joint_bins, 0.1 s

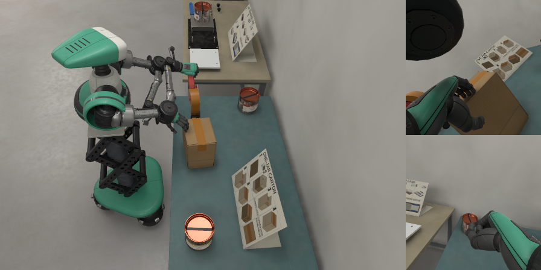R joints 76 -5 -79 87 13 -85 109, 510 220 1101, 38 42 -82, 92 -29 28, 0, tips 35 65 102, 21 42 64, 6 41 64, -10 37 60, -21 33 58. L joints 70 15 -101 121 -5 -84 90, 369 -142 987, 45 -21 -87, -79 36 -50, 57, tips 15 -11 124, 21 -83 125, 4 -83 125, -12 -84 121, -27 -86 109. Torso joints 325. Base. Camera 265 -1183 2209, 14 62 -77, 98 -17 4

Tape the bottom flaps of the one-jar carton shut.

133 126 121 124 133 129 130 0 128 128 128 128 128 128 128 128 128 128 128 128 128 128 128 128 128 128 128 128 128 128 112 128 128 128 128 128 128 128 128 128 128 128 128 128 128 128 128 128 128 128
